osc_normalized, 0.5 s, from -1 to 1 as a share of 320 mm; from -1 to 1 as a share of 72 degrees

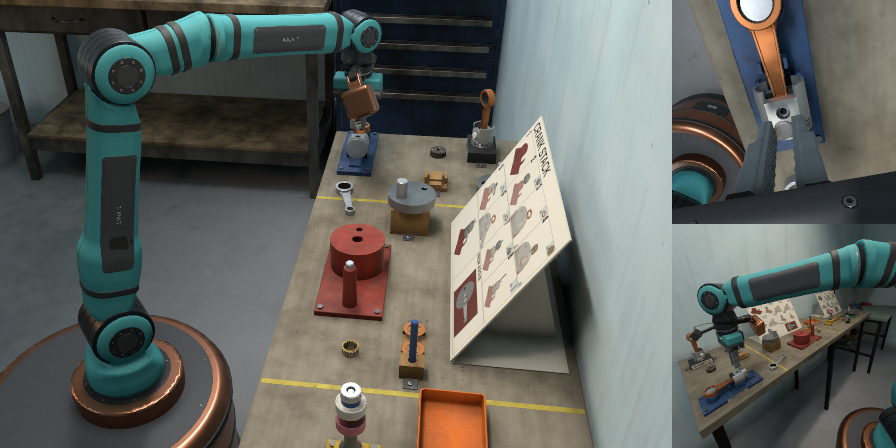R 649 292 104, 1 0 -100, 97 -25 1, 15. Camera 423 -1263 853, 9 83 -55, 99 -11 -1

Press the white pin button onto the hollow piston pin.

[0.001, 0.005, -0.057, 0.000, 0.000, 0.000, 0.87]
